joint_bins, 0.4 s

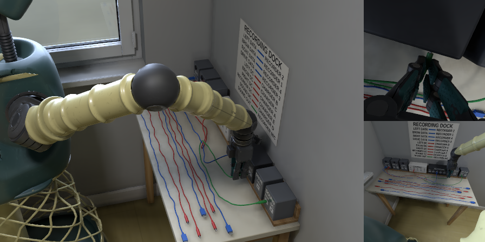R joints 137 41 15 104 -57 -49 34, 718 -415 822, 0 0 -100, -14 -99 0, 8. Torso joints 534. Base. Camera 76 -1419 1904, 31 75 -59, 92 -38 0

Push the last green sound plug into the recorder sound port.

124 127 130 122 131 127 125 10 128 128 128 128
